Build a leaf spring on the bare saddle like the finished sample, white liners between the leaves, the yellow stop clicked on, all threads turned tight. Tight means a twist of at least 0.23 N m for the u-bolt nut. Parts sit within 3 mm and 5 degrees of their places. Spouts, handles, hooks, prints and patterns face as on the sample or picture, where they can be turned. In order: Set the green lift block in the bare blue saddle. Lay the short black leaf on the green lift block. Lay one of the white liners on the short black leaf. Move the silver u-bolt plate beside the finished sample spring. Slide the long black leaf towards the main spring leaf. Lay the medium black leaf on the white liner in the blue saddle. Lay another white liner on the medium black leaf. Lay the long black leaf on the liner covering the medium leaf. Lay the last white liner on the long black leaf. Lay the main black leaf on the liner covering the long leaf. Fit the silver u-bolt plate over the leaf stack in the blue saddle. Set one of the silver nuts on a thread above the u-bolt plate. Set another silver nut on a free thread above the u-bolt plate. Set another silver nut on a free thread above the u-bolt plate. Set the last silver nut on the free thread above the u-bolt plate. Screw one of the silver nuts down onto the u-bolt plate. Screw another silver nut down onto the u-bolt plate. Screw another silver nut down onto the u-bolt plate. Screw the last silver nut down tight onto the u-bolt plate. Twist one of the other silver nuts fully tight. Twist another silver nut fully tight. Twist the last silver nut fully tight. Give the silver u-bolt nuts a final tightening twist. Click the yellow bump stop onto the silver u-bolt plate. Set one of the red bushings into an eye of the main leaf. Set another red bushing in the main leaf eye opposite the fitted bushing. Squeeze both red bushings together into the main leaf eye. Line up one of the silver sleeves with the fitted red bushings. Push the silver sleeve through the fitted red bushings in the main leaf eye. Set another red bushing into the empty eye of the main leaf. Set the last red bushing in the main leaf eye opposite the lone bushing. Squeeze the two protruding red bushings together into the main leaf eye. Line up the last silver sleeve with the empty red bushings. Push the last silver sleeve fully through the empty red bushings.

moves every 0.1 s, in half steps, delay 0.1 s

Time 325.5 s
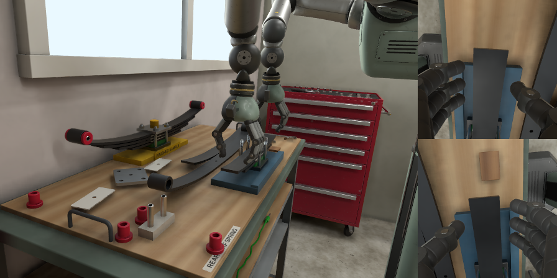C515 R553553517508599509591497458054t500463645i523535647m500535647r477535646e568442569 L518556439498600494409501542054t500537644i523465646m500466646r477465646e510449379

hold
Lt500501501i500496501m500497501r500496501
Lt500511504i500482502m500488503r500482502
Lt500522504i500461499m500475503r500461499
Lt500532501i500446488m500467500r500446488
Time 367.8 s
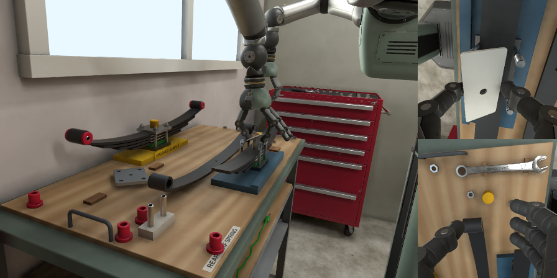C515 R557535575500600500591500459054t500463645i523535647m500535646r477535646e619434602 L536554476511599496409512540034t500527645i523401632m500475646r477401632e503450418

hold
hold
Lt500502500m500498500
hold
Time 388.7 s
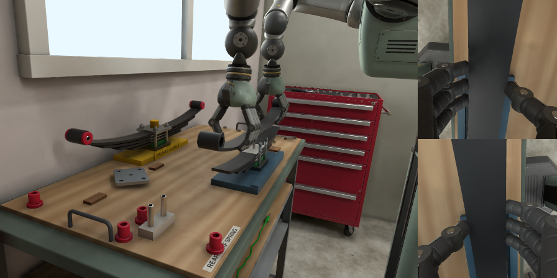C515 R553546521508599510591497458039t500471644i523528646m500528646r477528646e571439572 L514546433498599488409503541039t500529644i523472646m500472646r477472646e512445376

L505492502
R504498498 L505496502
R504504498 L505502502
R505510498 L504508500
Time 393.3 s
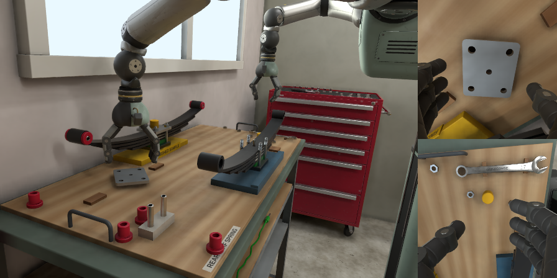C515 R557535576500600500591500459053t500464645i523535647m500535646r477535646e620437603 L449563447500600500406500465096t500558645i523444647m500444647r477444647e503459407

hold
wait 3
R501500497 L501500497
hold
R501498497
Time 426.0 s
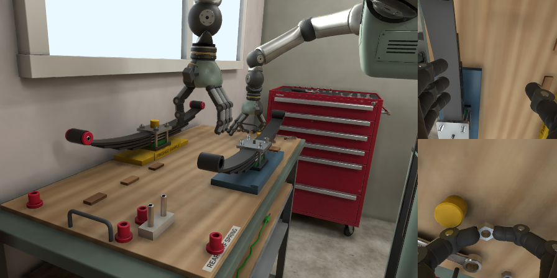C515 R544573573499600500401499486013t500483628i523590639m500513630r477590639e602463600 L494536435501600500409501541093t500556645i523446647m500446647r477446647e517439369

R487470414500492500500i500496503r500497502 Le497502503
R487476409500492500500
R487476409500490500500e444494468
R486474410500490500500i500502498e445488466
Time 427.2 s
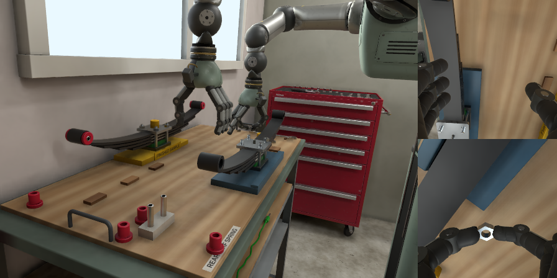C515 R535557515499600500406499466013t500483628i523586641m500513630r477588641e571457576 L494536434501600500409501541093t500556645i523446647m500446647r477446647e517440369

R488476411498492501500e457488429
R488476411498490501500i500498501e460476426
R488478415499490503500e465468422
R491490427e472482427
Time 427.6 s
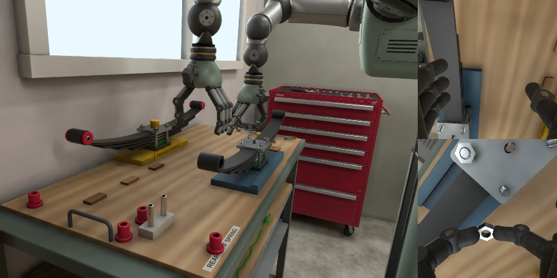C515 R531551493499600499409498459013t500483628i523584642m500513630r477588641e559450555 L494536434501600500409501541093t500556645i523446647m500446647r477446647e517439369

R495504445500496500500
R497504473
R501502493498498501500
hold
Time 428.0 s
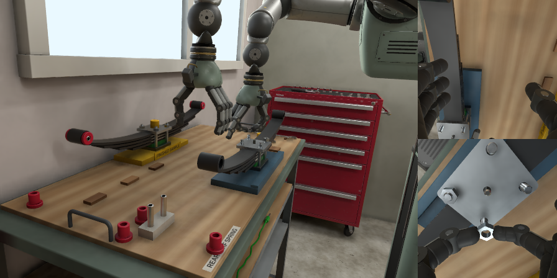C515 R530552485499600499410499457013t500483628i523583643m500513630r477588641e556450548 L494536434501600500409501541093t500556645i523446647m500446647r477446647e517440369

hold
hold
hold
R501502502502500499500
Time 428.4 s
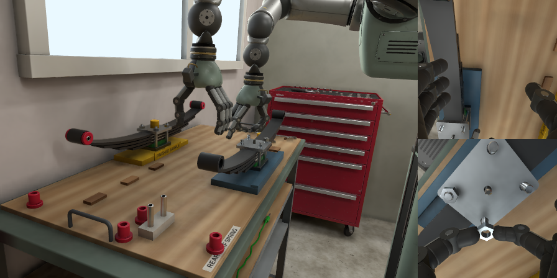C515 R530552485499600499410498457013t500483628i523583643m500513630r477588641e556450548 L494536434501600500409501541093t500556645i523446647m500446647r477446647e517440369

R502504505
R503508507501500497500
R503510507
R502510505501500497500
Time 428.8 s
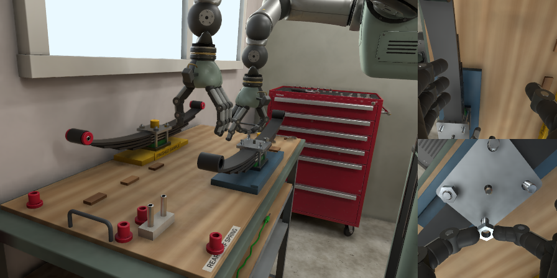C515 R530554486500600500410500457013t500483628i523583643m500513630r477588641e556451548 L494536434501600500409501541093t500556645i523446647m500446647r477446647e517440369

R503510503
R503506501
R503504501
hold
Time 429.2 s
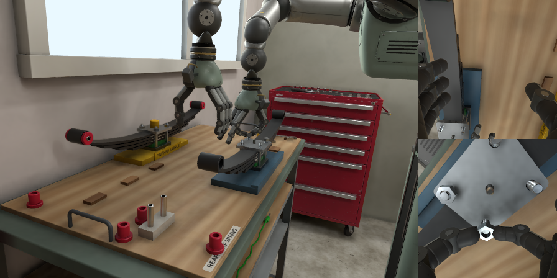C515 R530556487501600500410501457013t500483628i523583643m500513630r477588641e556452547 L494536434501600500409501541093t500556645i523446647m500446647r477446647e517440369

hold
hold
hold
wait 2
R503498503
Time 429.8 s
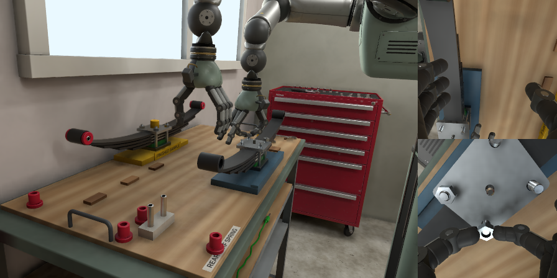C515 R530556487501600500410501457013t500483628i523583643m500513630r477588641e556453547 L494536434501600500409501541093t500556645i523446647m500446647r477446647e517440369

hold
hold
R503500501
R503504501
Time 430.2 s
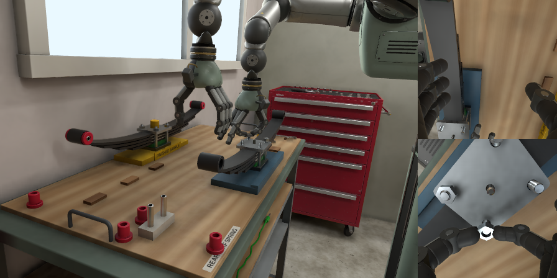C515 R530556487501600500410501457013t500483628i523583643m500513630r477588641e556453547 L494536434501600500409501541093t500556645i523446647m500446647r477446647e517440369

R503506501
R503506501t500502499i500499500m500496498
Rt500501500m500499500
Rt500499500i500501500m500501500
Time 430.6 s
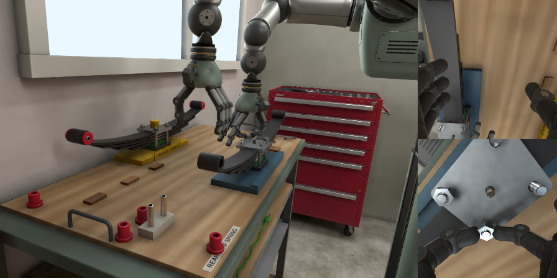C515 R530558487501600500410501457014t500482628i523583643m500514630r477588641e556454547 L494536434501600500409501541093t500556645i523446647m500446647r477446647e517440369

Ri500501500
Rt500499500m500501500
Rt500498500m500501500
Rt500496500m500503500
Rt500495500m500504500
Rt500497500i500505497m500504500r500504497
Rt500499500i500512492r500509493
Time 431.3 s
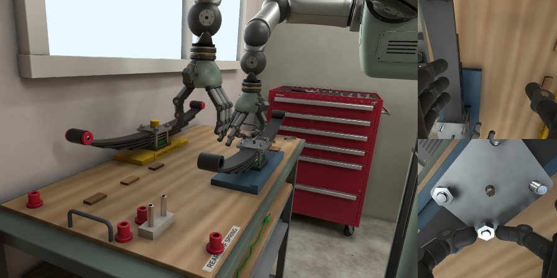C515 R530558487501600500410501457022t500478628i523584643m500518630r477588641e556454547 L494536434501600500409501541093t500556645i523446647m500446647r477446647e517440369

Ri500513492r500510493
Rt500501501i500513491r500510492
Ri500509493r500507494
hold
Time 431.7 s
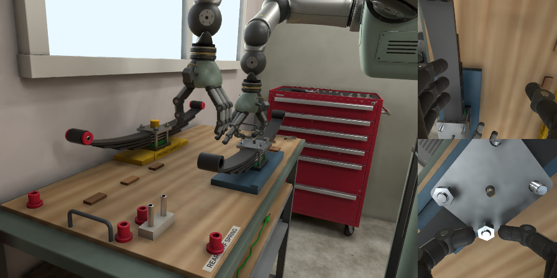C515 R530558487501600500410501457024t500478629i523599633m500519630r477599633e556454547 L494536434501600500409501541093t500556645i523446647m500446647r477446647e517440369

hold
R511476515499486503500i500502498
R519458533498470505500t500498500m500502500r500507494
R530462557495450509500
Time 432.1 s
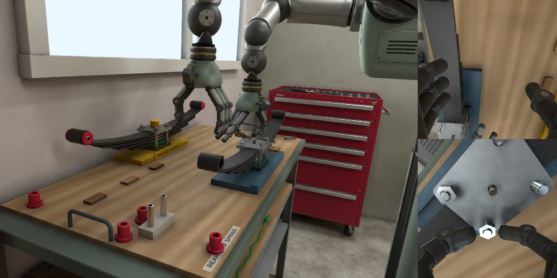C515 R531554489500600500413500450023t500478629i523601631m500519630r477598633e558450552 L494536434501600500409501541093t500556645i523446647m500446647r477446647e517440369

R539478572493434510500i500503498r500504496e546464587
R541484580492426512500e558466594
R541486582492424512500i500502498
R543486580494424511500
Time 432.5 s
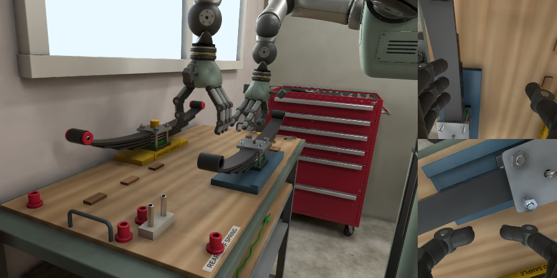C515 R539549504493599493449490415027t500477629i523602629m500521630r477602629e570442573 L494536434501600500409501541093t500556645i523446647m500446647r477446647e517440369

R542486578494426511500
R541484580492424512500
R542486580492424512500e601490573
R542486580495424513500
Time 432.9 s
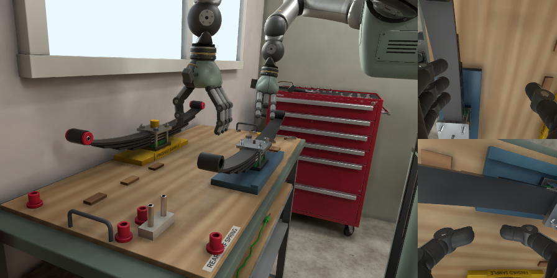C515 R548546522490598482504483402027t500476629i523603629m500521630r477602629e592440592 L494536434501600500409501541093t500556645i523446647m500446647r477446647e517440369

R540486579495426513500
R538486579494424511500e604520552
R540486579494422511500
R540486579492422512500e585522528
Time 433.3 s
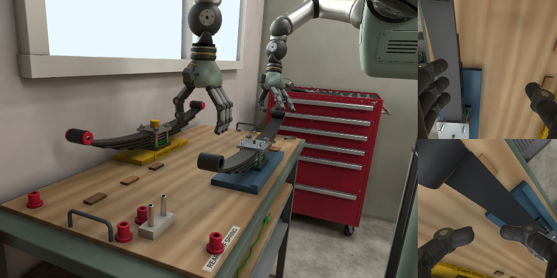C515 R556543539493596473558482421027t500476629i523603629m500521630r477602629e615442603 L494536434501600500409501541093t500556645i523446647m500446647r477446647e517440369

R539486577492424512500e573518520
R535494572495430513500e554520513
R531504565497436512500e534520507
R528524551497448508500
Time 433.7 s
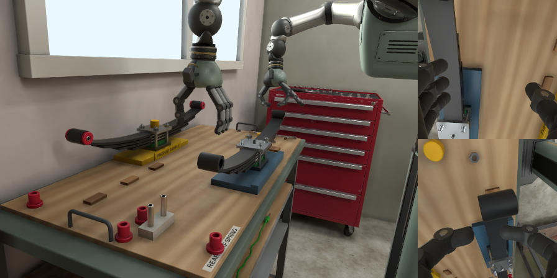C515 R564542556500594466592487464027t500476629i523603629m500521630r477602629e629447606 L494536435501600500409501541093t500556645i523446647m500446647r477446647e517440369

R520546539498460505500
R513570523499476503500e484534503
R507586510501488502500e477546502
R505586502501496502500
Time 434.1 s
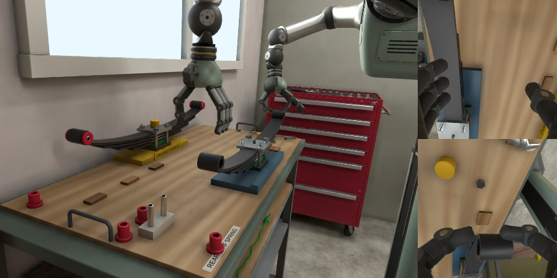C515 R568554563506593465599490489027t500476629i523603629m500521630r477602629e627454607 L494536434501600500409501541093t500556645i523446647m500446647r477446647e517440369

R502574499
R504554498
R501530497
R501512497
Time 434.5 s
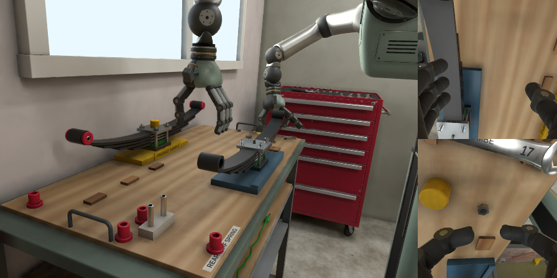C515 R568569563506594465599490490027t500476629i523603629m500521630r477602629e623460606 L494536435501600500409501541093t500556645i523446647m500446647r477446647e517440369

hold
hold
hold
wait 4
R499514492
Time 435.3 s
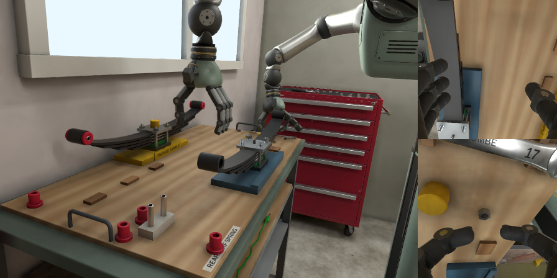C515 R568570563505594465599491490027t500476629i523603629m500521630r477602629e623460606 L494536434501600500409501541093t500556645i523446647m500446647r477446647e517440369

R498528486
R500534485500498500500
R502532484
R503526488
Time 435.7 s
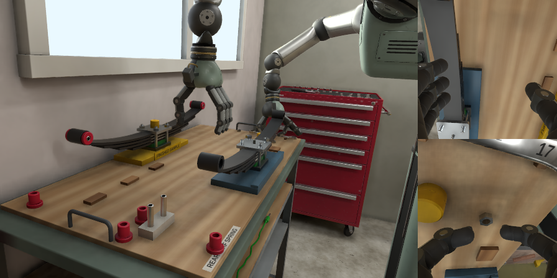C515 R567576560506594465599490491027t500476629i523603629m500521630r477602629e619463605 L494536434501600500409501541093t500556645i523446647m500446647r477446647e517440369

R502522490
R504514494
R503508497
hold
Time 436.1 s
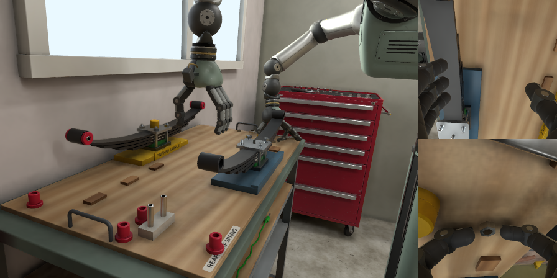C515 R567579559505594465599491490026t500477628i523603629m500521630r477602629e618465605 L494536434501600500409501541093t500556645i523446647m500446647r477446647e517440369

R505506498t500500502m500499500
Rt500503502m500495500
hold
Rt500503502m500495500
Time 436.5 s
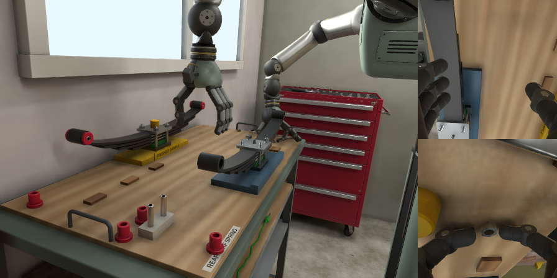C515 R567580559505594466599492490020t500480627i523603629m500518630r477602629e618465605 L494536434501600500409501541093t500556645i523446647m500446647r477446647e517440369

Rm500495500
Rt500502502m500495500
Rt500502502m500495500
Rt500500502m500498500
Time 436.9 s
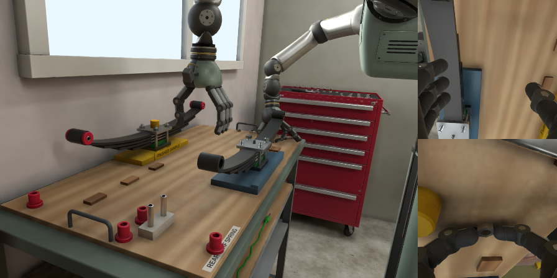C515 R567580559505594466599492490013t500482628i523603629m500513631r477602629e618465605 L494536434501600500409501541093t500556645i523446647m500446647r477446647e517440369

Rt500499501i500498502m500498499r500499501
Rt500501500i500494505m500496497r500496504
Rr500494505
Rt500502500i500494505m500495498r500494505
Ri500494505r500494505
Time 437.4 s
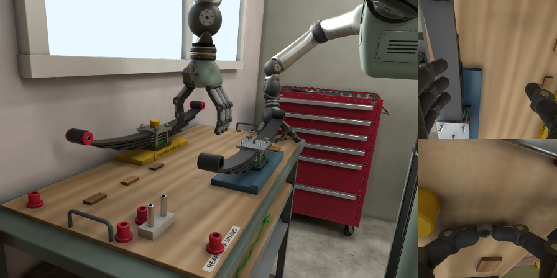C515 R567580559505594466599491490013t500482627i523598633m500512630r477597633e618465605 L494536434501600500409501541093t500556645i523446647m500446647r477446647e517440369

Ri500494505r500494505
Rt500502501i500494505r500493505
Rr500495503
R513504499
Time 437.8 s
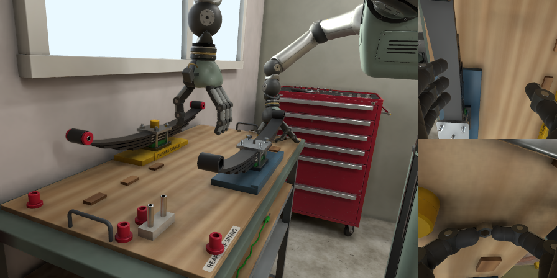C515 R567580559505594466599491491012t500482627i523596635m500512630r477590639e618465605 L494536434501600500409501541093t500556645i523446647m500446647r477446647e517440369

R522504499r500497502
R533504500r500495503
R541504503e536510506
R548504505
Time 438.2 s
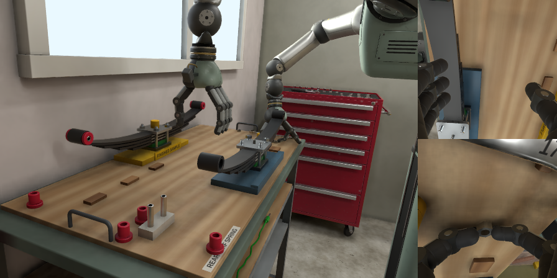C515 R572580559506594466599490491012t500482628i523593637m500512630r477586641e623466606 L494536434501600500409501541093t500556645i523446647m500446647r477446647e517440369

R551504506
R551504506r500498501
R550504504
R545502502
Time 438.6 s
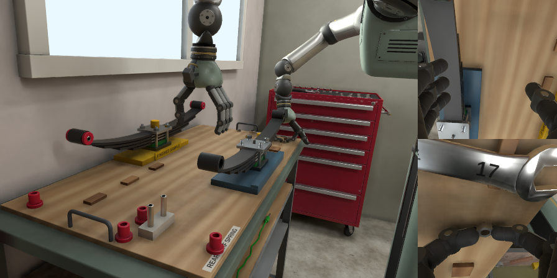C515 R582580560505594465599491491012t500482628i523592638m500512630r477584642e632466607 L494536434501600500409501541093t500556645i523446647m500446647r477446647e517439369

R538502502
R527502501
R518502501t500502500m500497499r500499500
R511502500t500501500m500499500
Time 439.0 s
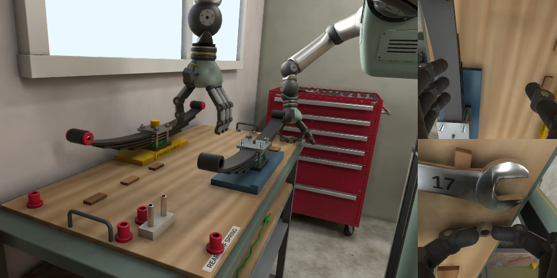C515 R587580561505594466599491491012t500482628i523591638m500512630r477583643e637466607 L494536434501600500409501541093t500556645i523446647m500446647r477446647e517439369

Rt500499500m500501500r500501500
Rr500501500
Rt500498500m500501499
hold
Rt500496501m500503500
Rt500492502i500504497m500508500r500506496
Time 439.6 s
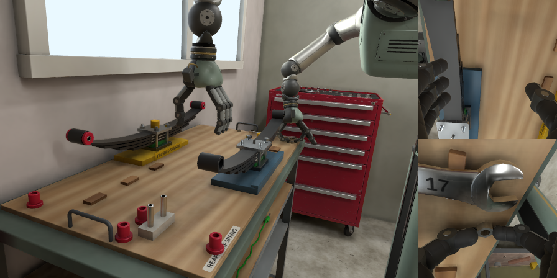C515 R587580560505594465599491491015t500480627i523591638m500514630r477584643e637466607 L494536434501600500409501541093t500556645i523446647m500446647r477446647e517439369

Rt500492502i500507495r500512492
Rt500491503r500513491
Rt500492503i500505496r500512491
Rt500493504i500504497r500508493
